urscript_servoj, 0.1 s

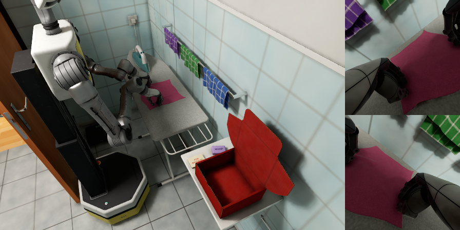R joints 13 14 -62 110 -16 -89 66, 456 -4 39, 0 0 -100, 100 -1 0, 13, tips 17 39 133, 24 65 134, 7 69 135, -11 67 131. L joints 1 35 -46 123 -6 -74 57, 454 201 34, 0 0 -100, -100 1 0, 12, tips 17 -37 133, 25 -65 134, 6 -67 134, -11 -66 131. Torso joints 897. Base. Camera 184 -1079 999, 24 67 -70, 92 -39 -6
servoj([0.2301, 0.2359, -1.0816, 1.9277, -0.2875, -1.5556, 1.1555]) # right
rq_move(224) # right
set_thumb([0.017, 0.039, 0.133]) # right
set_index([0.024, 0.065, 0.134]) # right
set_middle([0.007, 0.069, 0.135]) # right
set_ring([-0.011, 0.067, 0.131]) # right
servoj([0.0109, 0.6175, -0.7980, 2.1490, -0.1047, -1.2982, 0.9863]) # left
rq_move(225) # left
set_thumb([0.017, -0.037, 0.133]) # left
set_index([0.025, -0.065, 0.134]) # left
set_middle([0.006, -0.067, 0.134]) # left
set_ring([-0.011, -0.066, 0.131]) # left
set_torso([0.897])
set_base([0.000, 0.000, 0.0000])

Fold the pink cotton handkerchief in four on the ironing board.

servoj([0.2335, 0.2344, -1.0786, 1.9259, -0.2848, -1.5555, 1.1536]) # right
rq_move(220) # right
set_thumb([0.016, 0.036, 0.134]) # right
set_middle([0.007, 0.066, 0.135]) # right
set_ring([-0.011, 0.065, 0.131]) # right
servoj([0.0131, 0.6171, -0.7969, 2.1397, -0.1041, -1.2919, 0.9851]) # left
rq_move(255) # left
set_thumb([0.020, -0.069, 0.118]) # left
set_index([0.023, -0.049, 0.128]) # left
set_middle([0.006, -0.058, 0.131]) # left
set_ring([-0.011, -0.064, 0.131]) # left
